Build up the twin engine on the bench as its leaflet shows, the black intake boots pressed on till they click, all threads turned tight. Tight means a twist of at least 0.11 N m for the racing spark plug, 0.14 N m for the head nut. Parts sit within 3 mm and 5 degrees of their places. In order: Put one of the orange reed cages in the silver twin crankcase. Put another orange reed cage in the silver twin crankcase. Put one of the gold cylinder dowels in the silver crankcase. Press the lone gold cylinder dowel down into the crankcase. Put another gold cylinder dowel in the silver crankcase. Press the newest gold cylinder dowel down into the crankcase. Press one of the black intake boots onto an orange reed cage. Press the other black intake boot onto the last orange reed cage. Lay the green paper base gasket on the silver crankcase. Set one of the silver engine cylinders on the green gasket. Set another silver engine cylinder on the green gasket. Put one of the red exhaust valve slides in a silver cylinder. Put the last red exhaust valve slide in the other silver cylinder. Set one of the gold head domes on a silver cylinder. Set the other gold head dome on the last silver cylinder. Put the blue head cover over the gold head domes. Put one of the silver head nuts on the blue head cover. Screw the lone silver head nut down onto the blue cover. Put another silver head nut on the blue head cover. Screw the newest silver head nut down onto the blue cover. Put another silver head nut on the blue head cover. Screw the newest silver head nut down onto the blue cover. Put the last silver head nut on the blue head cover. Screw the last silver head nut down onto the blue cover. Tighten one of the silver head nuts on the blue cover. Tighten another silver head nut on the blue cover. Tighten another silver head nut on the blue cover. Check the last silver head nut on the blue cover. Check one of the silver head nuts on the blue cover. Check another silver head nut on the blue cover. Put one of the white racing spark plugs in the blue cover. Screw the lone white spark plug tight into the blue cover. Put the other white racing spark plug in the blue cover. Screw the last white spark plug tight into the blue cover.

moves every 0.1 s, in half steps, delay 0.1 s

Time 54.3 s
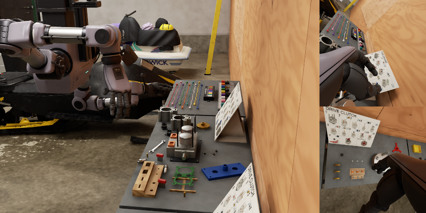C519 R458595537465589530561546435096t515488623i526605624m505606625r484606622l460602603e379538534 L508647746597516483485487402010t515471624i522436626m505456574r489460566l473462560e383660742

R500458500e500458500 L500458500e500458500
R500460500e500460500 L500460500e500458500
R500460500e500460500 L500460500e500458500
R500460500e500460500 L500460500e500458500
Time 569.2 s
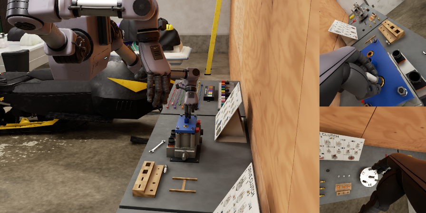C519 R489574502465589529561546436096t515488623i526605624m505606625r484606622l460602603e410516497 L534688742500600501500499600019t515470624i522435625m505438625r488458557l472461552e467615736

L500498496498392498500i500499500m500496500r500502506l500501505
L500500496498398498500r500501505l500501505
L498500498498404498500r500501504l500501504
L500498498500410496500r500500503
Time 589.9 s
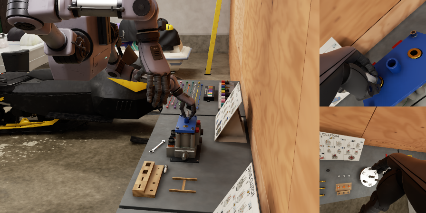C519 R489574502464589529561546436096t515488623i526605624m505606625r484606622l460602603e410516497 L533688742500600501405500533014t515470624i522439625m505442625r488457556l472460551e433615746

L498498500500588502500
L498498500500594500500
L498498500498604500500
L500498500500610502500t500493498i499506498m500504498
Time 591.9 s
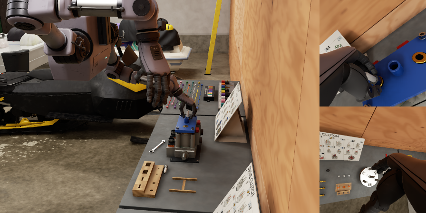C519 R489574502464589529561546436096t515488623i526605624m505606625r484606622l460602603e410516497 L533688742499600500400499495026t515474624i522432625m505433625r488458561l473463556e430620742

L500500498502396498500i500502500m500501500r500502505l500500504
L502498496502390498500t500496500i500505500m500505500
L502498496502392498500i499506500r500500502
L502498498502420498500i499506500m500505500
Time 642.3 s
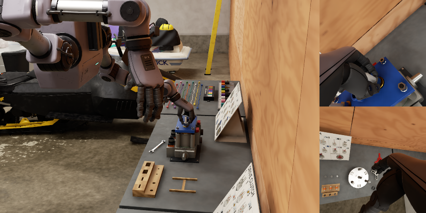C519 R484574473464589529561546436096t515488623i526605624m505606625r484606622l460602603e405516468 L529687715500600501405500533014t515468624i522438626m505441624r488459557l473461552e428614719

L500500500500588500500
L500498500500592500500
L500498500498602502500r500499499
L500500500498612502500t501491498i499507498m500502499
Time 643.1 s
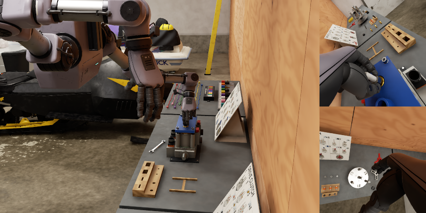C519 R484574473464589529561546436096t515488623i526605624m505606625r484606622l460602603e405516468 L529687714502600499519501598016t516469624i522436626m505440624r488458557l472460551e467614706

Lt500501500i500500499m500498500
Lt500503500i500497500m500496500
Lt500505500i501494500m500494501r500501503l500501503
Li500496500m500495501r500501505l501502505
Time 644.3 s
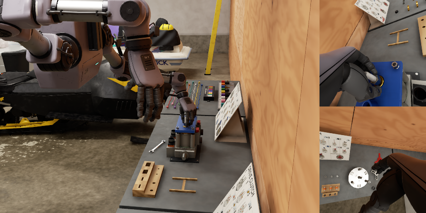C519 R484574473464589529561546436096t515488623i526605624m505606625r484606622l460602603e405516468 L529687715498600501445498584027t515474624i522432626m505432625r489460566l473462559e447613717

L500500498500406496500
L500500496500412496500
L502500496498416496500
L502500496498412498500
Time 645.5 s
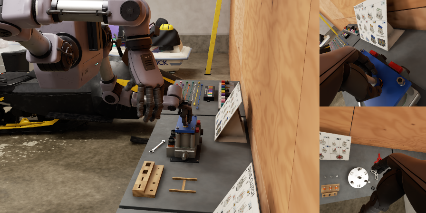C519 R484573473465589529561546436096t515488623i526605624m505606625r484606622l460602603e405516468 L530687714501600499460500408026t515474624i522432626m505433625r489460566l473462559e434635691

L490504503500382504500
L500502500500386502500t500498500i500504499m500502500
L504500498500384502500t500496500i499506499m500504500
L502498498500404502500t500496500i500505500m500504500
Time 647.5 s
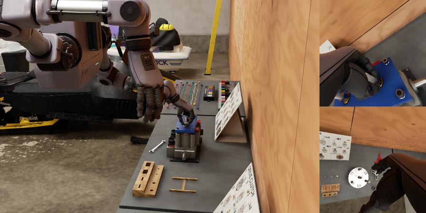C519 R484574473464589529561546436096t515488623i526605624m505606625r484606622l460602603e405516468 L528687714499600500401499512014t516468624i522438625m505439624r488459557l473462553e426618715

L502498504500586500500
L502498502500588500500r500499499l500499499
L502498502500592500500
L504498502498600500500
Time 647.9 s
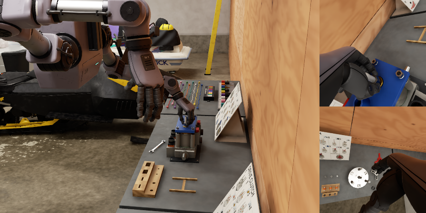C519 R484574473464589529561546436096t515488623i526605624m505606625r484606622l460602603e405516468 L528688715499600501427499568014t516468624i522438625m505438624r488458556l472461551e436611721

L504498502498610500500t500490497i500506498l500499500
L504498502498614500500t500496499i500502499m500502499
L504498500500614500500t500501500i500501500m500501500l500501500
L502498498500584502500i500499500m500499500l500501500
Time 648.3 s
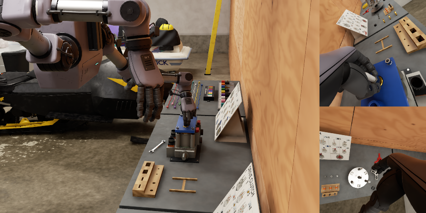C519 R484574473464589529561546436096t515488623i526605624m505606625r484606622l460602603e405516468 L529688715501600500497500600015t516468624i522437625m505438625r488457555l472460551e458615711

L502498496500542502500t499501500
L502500500500478502500t499500500i500499500m500498500
L502500500500424500500t499502500i500498500m500497500
L498500502500394500500t499502500i500497500m500497500
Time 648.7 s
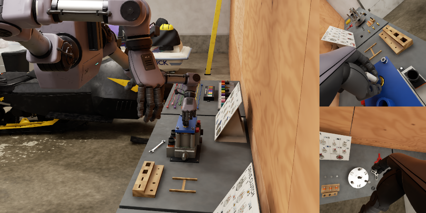C519 R484574473464589529561546436096t515488623i526605624m505606625r484606622l460602603e405516468 L529688715500600500509500600020t516471624i522435625m505436625r488457555l472461551e469614704

L498500500500384500500
L500498498498388498500t500501500
L498498496498400498500i500499500m500499500r500501502l500500502
L498500498498406498500t500501500r500501505l500501504
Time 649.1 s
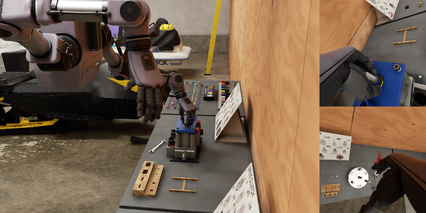C519 R484574473464589529561546436096t515488623i526605624m505606625r484606622l460602603e405516468 L529688715499600501435498576024t516472624i522433625m505434625r488457556l472461551e444612719

L502500498500412496500m500499500r500501505l501502505
L502498498500414496500r500501505l500501505
L502498496500414496500t499501500m500499501r500501505l500501504
L502498498500414498500r500501505l500500503
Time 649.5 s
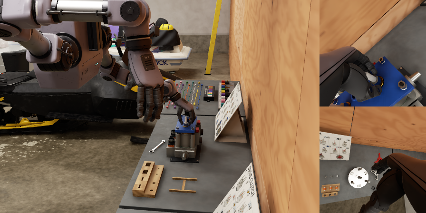C519 R484574473464589529561546436096t515488623i526605624m505606625r484606622l460602603e405516468 L529687715499600500402499521025t516473624i522432625m505433625r489459562l473462557e429613720

L502500498500410498500
L502500500502398498500
L500500500502388500500
L502500500502384500500
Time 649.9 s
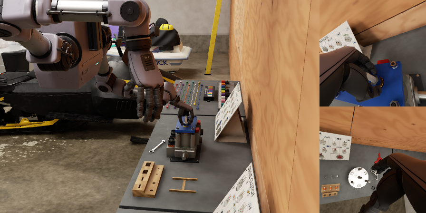C519 R484574473464589529561546436096t515488623i526605624m505606625r484606622l460602603e405516468 L529687714500600499411499454026t515474624i522432625m505432626r489460566l473462559e425625707

L502500500502382500500
L502500498502386500500
L496502502502384502500
L492504505502386504500
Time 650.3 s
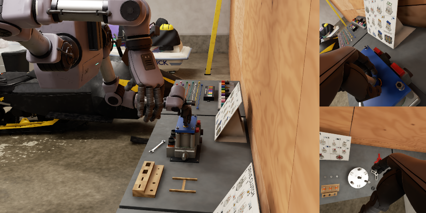C519 R484573473465589529561546436096t515488623i526605624m505606625r484606622l460602603e405516468 L530687714501600499476500403026t515474624i522432625m505433625r489460566l473462559e438636687

L498502500500386502500t500499500i500502500m500502500
L504498498500384500500t500496500i500505500m500506500
L502498500500394502500
L500498502500430502500t500496500i500505500m500506500
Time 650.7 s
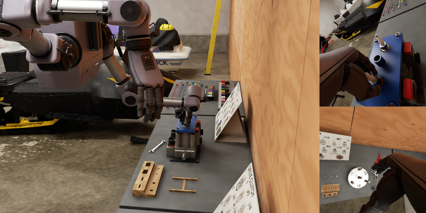C519 R484574473464589529561546436096t515488623i526605624m505606625r484606622l460602603e405516468 L529688714501600500555500417021t515472624i522435625m505436626r489460566l473462559e460634677

L500498502500466502500t500497500i500505500m500506500
L498500500t501500500i500501500m500502499
Lt501493498i500502499m500503498r500500499l500500499
Lt501489497i500503498m500504497r500500497l500500497
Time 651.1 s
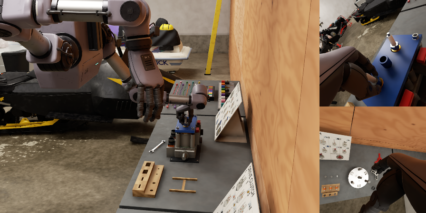C519 R484574473464589529561546436096t515488623i526605624m505606625r484606622l460602603e405516468 L529687715500600500573500432018t515472625i522438626m505439626r489460566l473462559e469629677

L500500500500500500500m500504498
L500500500500510500500i500505499m500505498r500500497
L500500500500550500500r500500497l500500498
L500500500500590500500l500500498
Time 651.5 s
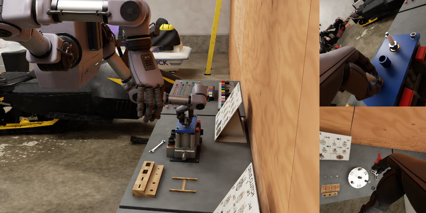C519 R484574473464589529561546436096t515488623i526605624m505606625r484606622l460602603e405516468 L529687714500600500568500427016t515469624i522438625m505439625r489460562l473462556e468630676

L498500500500610500500r500500497l500500498
L500500502500614500500t501489497i500506498m500505498r500499497l500499498
L500500502500614498500t501488497i499507498m500506498l500499498
L500500502500614498500t501486496r500499498l500499498
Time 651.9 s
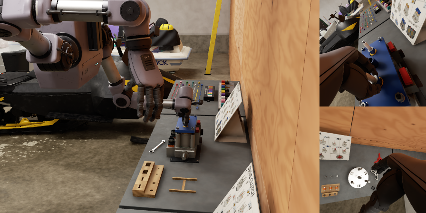C519 R484574473464589529561546436096t515488623i526605624m505606625r484606622l460602603e405516468 L529687714499600500495500400015t515470624i522438625m505440625r488459558l473462554e449636680

L500500502500614498500r500499498l500499498
L500500502500616498500
L500500500498612500500r500499499l500499499
L500500500498612500500
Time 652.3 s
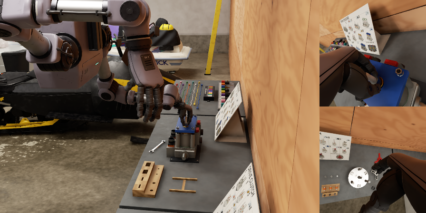C519 R484574473464589529561546436096t515488623i526605624m505606625r484606622l460602603e405516468 L529688714500600501423500437015t515470624i522439625m505441625r488458556l472461551e429632696

L500500500498606498500
L500498500498600498500
L500500502498592500500
L500500502498586500500
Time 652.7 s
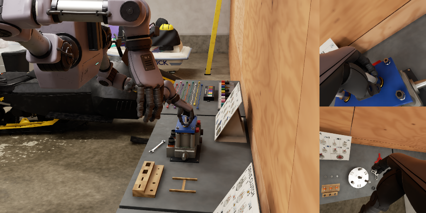C519 R484574473464589529561546436096t515488623i526605624m505606625r484606622l460602603e405516468 L529688714500600501400500508015t515469624i522438625m505440625r488458556l472460551e425619714

L500500502498584500500
L502500502498588502500
L502500500498590502500
L500498500498596502500
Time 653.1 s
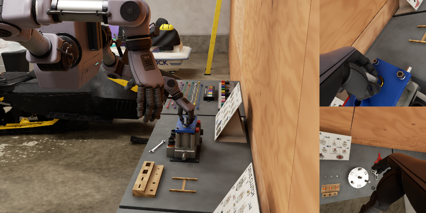C519 R484574473464589529561546436096t515488623i526605624m505606625r484606622l460602603e405516468 L529688715500600501424499565014t516469624i522438626m505441625r488458556l472460551e435611721

L500498500500606500500t499487496i499508497
L500500500500612502500t500494499i500504499m500503499
L500500500500612502500t500501500i500501500m500501500
L500498498498594504500i500501500m500500499
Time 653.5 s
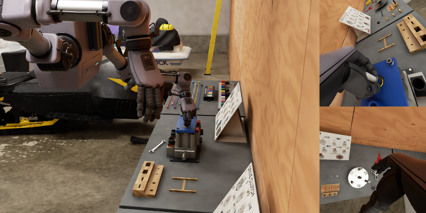C519 R484574473464589529561546436096t515488623i526605624m505606625r484606622l460602603e405516468 L529688715502600501492500600014t515468624i522437626m505441625r488458556l472460551e456615712

L498498498500554504500t500502500i500500499m500499500
L496500500502498504500t500502500m500498500
L496502502502436504500i500499500m500498500
L496502502500398502500t500505500i500495500m500495500
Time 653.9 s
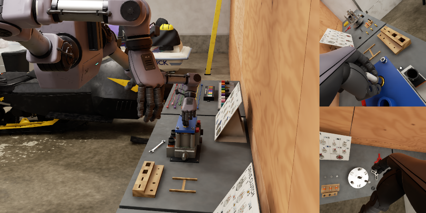C519 R484574473464589529561546436096t515488623i526605624m505606625r484606622l460602603e405516468 L529688715501600500514499599018t515471624i522436625m505440625r488458556l472460551e470614703

L498500500498388500500t500504500i501495500m500492500r500502505l500501504
L498498498498390500500t500502500m500493500r500503506
L500498496498396498500i500499500m500496500r500502507l500501505
L500500496498404498500i500501500m500499500r500500505l500501504
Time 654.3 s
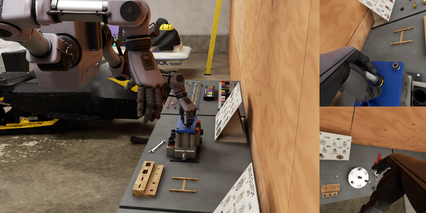C519 R484574473464589529561546436096t515488623i526605624m505606625r484606622l460602603e405516468 L529688715499600501439498579028t515474624i522431625m505432625r489460561l473461555e445613718

L500500496498408498500m500501500r500500504l500501504
L500500496498410496500
L502498496500414496500
L502498496500412498500
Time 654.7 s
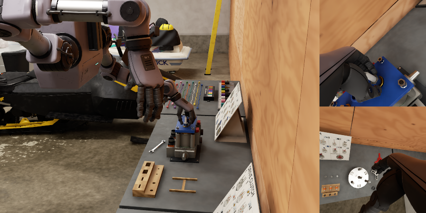C519 R484574473464589529561546436096t515488623i526605624m505606625r484606622l460602603e405516468 L528688715499600500403499526027t515474624i522432625m505432625r489460566l473462559e430613720

L502498498500410498500
L500502500500400498500
L502500500502392498500
L502500498502384498500
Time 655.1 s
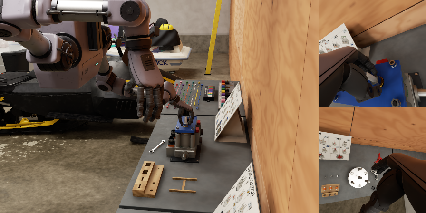C519 R484574473464589529561546436096t515488623i526605624m505606625r484606622l460602603e405516468 L528688715500600499409499459027t515474624i522432625m505432625r489460566l473462559e425624709

L502500498502384500500
L502500500502386500500
L498500502502386502500
L492502503500382502500
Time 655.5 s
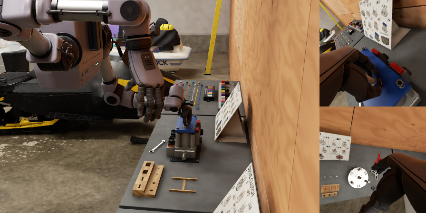C519 R484573473465589529561546436096t515488623i526605624m505606625r484606622l460602603e405516468 L530687714501600500469500405026t515474624i522432625m505433625r489460566l473462559e436636689

L492504503500384502500i500501500m500500501
L502500500500384500500t500497500i500504500m500504500
L504498498500388502500t500496500i500505500m500505500
L500498500500418502500i500505500m500506500
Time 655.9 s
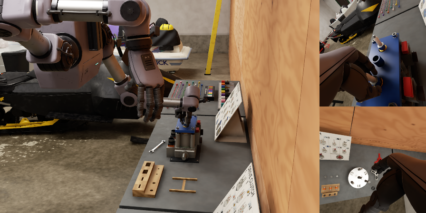C519 R484574473464589529561546436096t515488623i526605624m505606625r484606622l460602603e405516468 L529688714501600500550499413023t515473624i522434625m505435625r489460566l473462559e458634678

L500498500500458502500t500497500i500505500m500505500
L498500500500520500500t500497501i500500499m500500499
L502500498500576500500t500499500i500501500m500502499
L500502500500606500500t500494498i500504499m500504498r500499499l500500499
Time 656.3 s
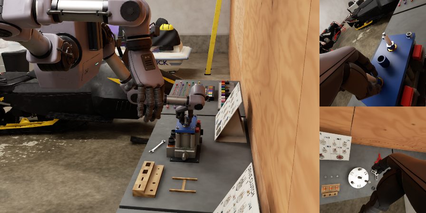C519 R484574473464589529561546436096t515488623i526605624m505606625r484606622l460602603e405516468 L529687714500600500559500420018t515470625i522436625m505437625r489460566l473462559e466631677

L500500500500614500500t501489496i499508498m500507498r500500497l500500497
L498500500502616498500t501488496i499508498m500507498
L498500500502616498500t500487496i499507498m500507498r500500497
L500498502500612498500r500500497l500500498
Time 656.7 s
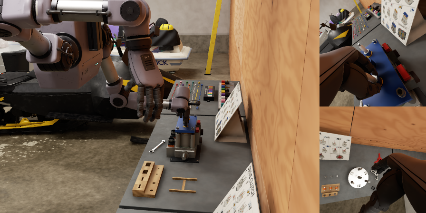C519 R484574473464589529561546436096t515488623i526605624m505606625r484606622l460602603e405516468 L529688714500600500481500402015t516469624i522438625m505439625r489460563l473462556e445637682

L500498502498614500500l500500498
L500498502498616500500r500500497l500500498
L500498502498612498500l500499498
L500498502498606498500r500499497l500499498
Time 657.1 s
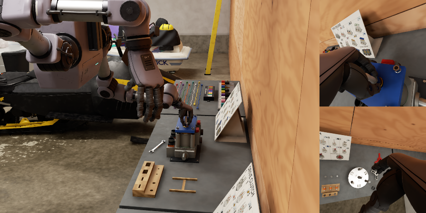C519 R484574473464589529561546436096t515488623i526605624m505606625r484606622l460602603e405516468 L529688714499600501414500449014t516469624i522439625m505440625r489460560l473462554e428630700

L500498502498600498500
L500500502498594500500r500499498l500499498
L500500502498588500500
L500500504498584500500
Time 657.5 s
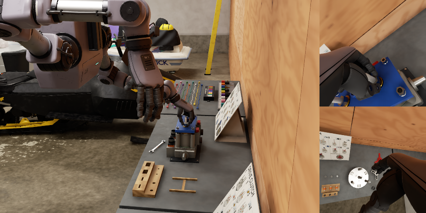C519 R484574473464589529561546436096t515488623i526605624m505606625r484606622l460602603e405516468 L529688714500600501402499520014t516469624i522439625m505440625r488459557l472461552e427617716

L500498504498584500500r500499499l500499499
L500498504498588502500
L502498502498594502500
L502498502498602502500
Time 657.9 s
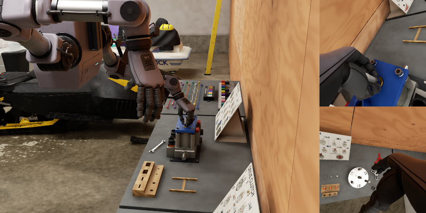C519 R484574473464589529561546436096t515488623i526605624m505606625r484606622l460602603e405516468 L529688714500600501433499574014t516468624i522439625m505440625r488458556l472460551e438611721

L502498502498608500500t499492498i500504499m500504499
L502498502498614502500t500498500i500501500m500501500
L502498500500602502500t500501500i500499500m500499500
L502498498500566504500
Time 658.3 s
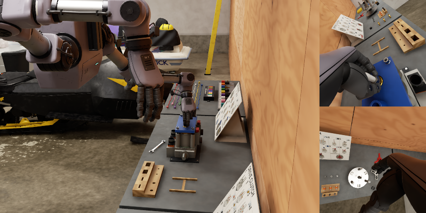C519 R484574473464589529561546436096t515488623i526605624m505606625r484606622l460602603e405516468 L529688715501600500506500600016t517469624i522437626m505439626r488458556l472460551e461615709

L500498498500530504500t499501500m500499500
Lt499501500i500499500m500499500
L500500498500502502500t499504500i500496500m500496500
hold
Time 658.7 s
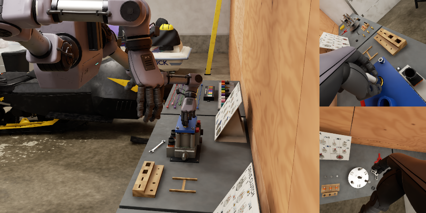C519 R484574473464589529561546436096t515488623i526605624m505606625r484606622l460602603e405516468 L529688715500600500527500596019t517471624i522436626m505437626r488458556l472460551e472614701

hold
Lm500497500r500501504l500501503
L500500502500486500500t499500500i500499500r500501505l501502505
L502500502500444500500r500500506l501502506
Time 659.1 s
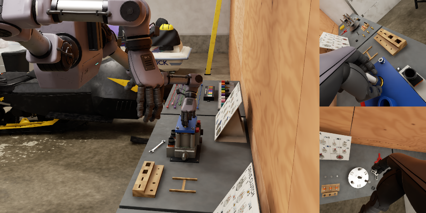C519 R484574473464589529561546436096t515488623i526605624m505606625r484606622l460602603e405516468 L529688714500600500524500597026t516474624i522433626m505433626r488459559l473461553e472614702

L498502504500406500500r500501506l500501505
L496500502500388500500l500501504
L498498498498388498500r500501503
L500498496498394496500
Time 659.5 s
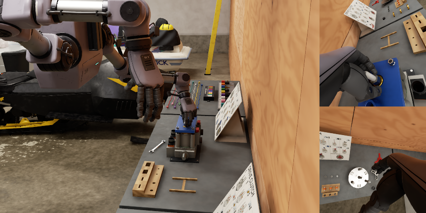C519 R484574473464589529561546436096t515488623i526605624m505606625r484606622l460602603e405516468 L529688715499600502461498592027t515474624i522432626m505432626r489460565l473462559e454615713

L498500498498402498500
L500500496498408498500
L500500496500412496500
L500500496500414496500
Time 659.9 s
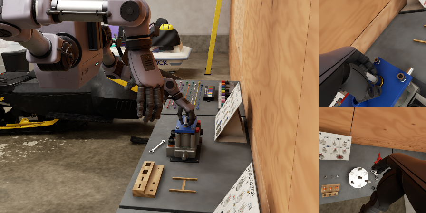C519 R484574473465589529561546436096t515488623i526605624m505606625r484606622l460602603e405516468 L529688715498600500410498544027t515474624i522432626m505432626r489460565l473463559e434611721

L502498498500416496500
L502498500500414498500
L500500500502406500500
L502502500502394500500
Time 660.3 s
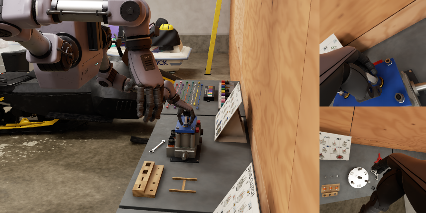C519 R484574473464589529561546436096t515488623i526605624m505606625r484606622l460602603e405516468 L529688715499600499402499483027t515474624i522432626m505432626r489460565l473463559e425619714

L502500498502388498500
L502500500502386500500
L500500500502384502500
L502500500502386502500
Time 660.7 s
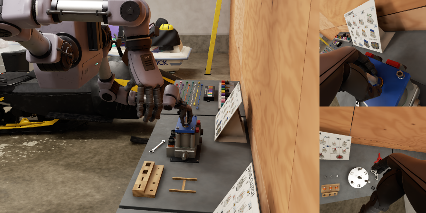C519 R484574473464589529561546436096t515488623i526605624m505606625r484606622l460602603e405516468 L529688714501600499444499417027t515474624i522432626m505432626r489460565l473463559e431633695

L494502504502382502500
L490506505500382504500m500499500
L496502500500384502500t500497500i500504500m500504500
L502498498500386502500t500495500i499506500m500506500
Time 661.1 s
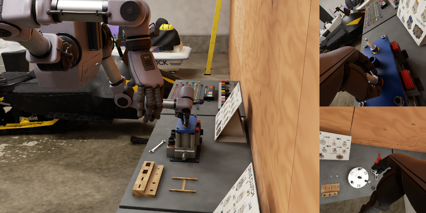C519 R484574473464589529561546436096t515488623i526605624m505606625r484606622l460602603e405516468 L529688715501600500525499403027t515474624i522432626m505432626r489460565l473463559e451636680

L500498498500406502500
L500498500500448502500t500496500i499506500m500506500
L498500500500502502500t500501500i500502499m500506499
L500500500500564502500t500498499i500503499m500502499
